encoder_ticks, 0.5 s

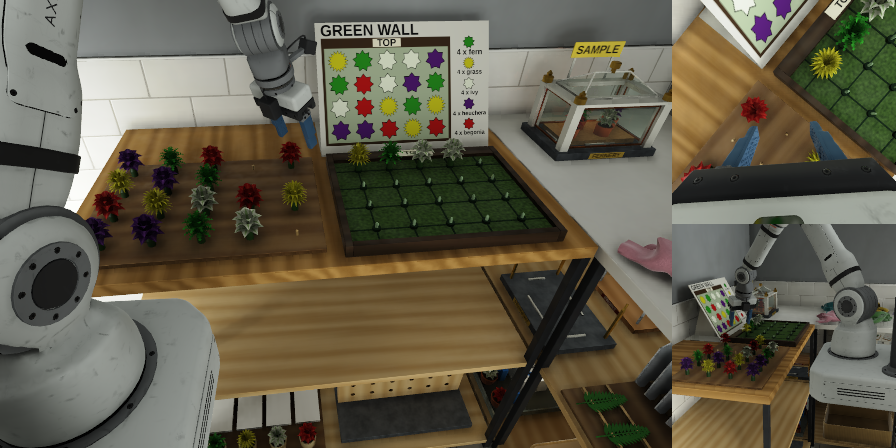R joints 22 28 113 -19 21 37, 563 -235 121, 25 -23 -94, -68 -74 0, 68. Torso joints 512. Base. Camera -199 -246 499, 78 -7 -62, -8 -100 2
2302,2371,3334,1836,2289,2465,68,512,0,0,2048

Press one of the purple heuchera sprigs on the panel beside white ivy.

2123,2314,3446,1588,2273,2875,68,512,0,0,2048
